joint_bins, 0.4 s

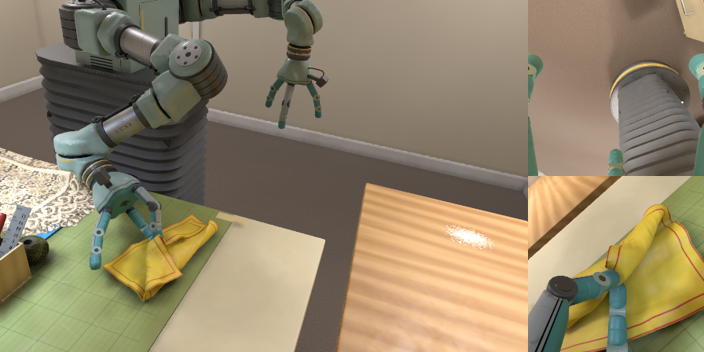R joints 91 15 130 127 36 -137 65, 411 -549 792, 87 -31 -39, -49 -36 -80, 67, tips 0 -4 144, 94 55 129, -9 7 145. L joints 100 5 -95 78 -113 107 -52, 521 -34 877, 0 0 -100, 0 -100 0, 142, tips 0 82 147, 71 -41 147, -71 -41 147. Torso joints 230. Camera 719 -1047 1273, -21 84 -50, 95 30 10

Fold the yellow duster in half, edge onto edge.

131 141 132 137 132 112 127 95 128 128 128 128 128 128 128 128 128 128 128 128 128 128 128 128 255 128 128 128 128 128 128 128 128 128 127
